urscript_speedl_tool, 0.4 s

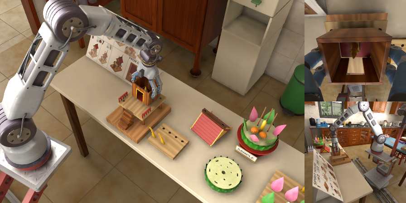R -20 1024 932, -7 100 0, 76 6 -65, 93, tips 19 -55 147, 18 54 147, -18 54 147, -18 -55 147. Base. Camera 1997, 0 77 64, 100 -1 0

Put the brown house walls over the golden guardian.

speedl(in_tool([-0.003, -0.004, 0.017, -0.08, 0.09, 0.00]), a=5)
rq_move(97)
set_thumb([0.000, 0.000, 0.000])
set_index([0.000, 0.000, 0.000])
set_middle([0.000, 0.000, 0.000])
set_ring([0.000, 0.000, 0.000])
set_base([0.000, 0.000, 0.000])
